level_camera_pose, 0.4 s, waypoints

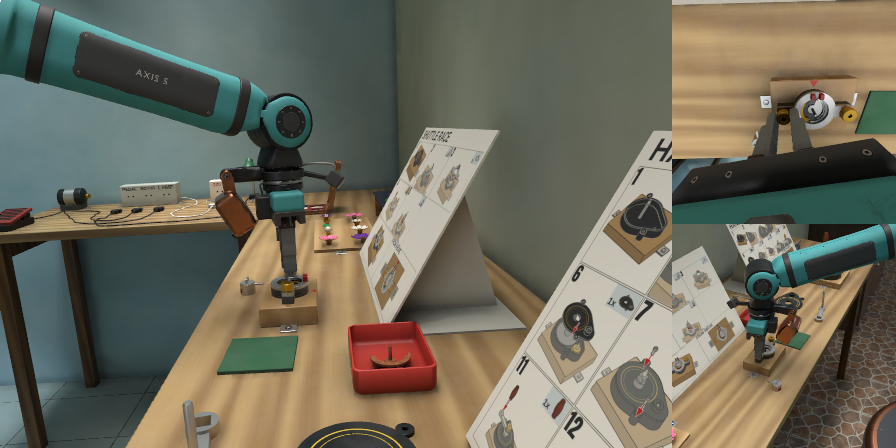R -88 218 761, 0 100 0, 24 0 -97, 18. Camera 284, -1 20 98, 100 5 0
R478555440500600500524500403018

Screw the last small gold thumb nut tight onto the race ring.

R478555440500600500485500401000
